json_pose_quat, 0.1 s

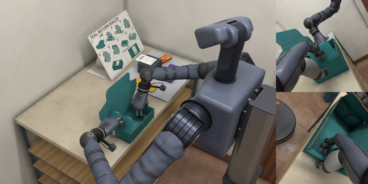R 471 -97 839, 3 -28 -96, -9 96 -28, 26, tips 15 23 124, 23 63 123, 6 66 123, -10 41 65, -22 40 59. L 449 125 901, 6 -55 -83, -9 83 -55, 30, tips 15 -25 125, 24 -70 126, 7 -72 125, -10 -40 66, -21 -39 60. Base. Camera -254 873 1980, 48 -61 -64, -78 -62 0
{"right": {"position": [0.471, -0.097, 0.839], "rotation": [0.010, -0.048, 0.989, -0.141], "gripper": 0.026, "thumb": [0.015, 0.023, 0.124], "index": [0.023, 0.063, 0.123], "middle": [0.006, 0.066, 0.123], "ring": [-0.010, 0.041, 0.065], "little": [-0.022, 0.040, 0.059]}, "left": {"position": [0.449, 0.125, 0.901], "rotation": [0.016, -0.051, 0.956, -0.289], "gripper": 0.030, "thumb": [0.015, -0.025, 0.125], "index": [0.024, -0.070, 0.126], "middle": [0.007, -0.072, 0.125], "ring": [-0.010, -0.040, 0.066], "little": [-0.021, -0.039, 0.060]}, "base": [0.000, 0.000, 0.000]}

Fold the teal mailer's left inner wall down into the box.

{"right": {"position": [0.470, -0.099, 0.831], "rotation": [0.007, -0.049, 0.988, -0.146], "gripper": 0.030, "thumb": [0.015, 0.025, 0.124], "index": [0.024, 0.070, 0.125], "middle": [0.006, 0.069, 0.125], "little": [-0.021, 0.040, 0.059]}, "left": {"position": [0.452, 0.119, 0.902], "rotation": [0.015, -0.051, 0.957, -0.284], "gripper": 0.024, "thumb": [0.015, -0.028, 0.125], "index": [0.024, -0.066, 0.126], "middle": [0.007, -0.067, 0.125]}}
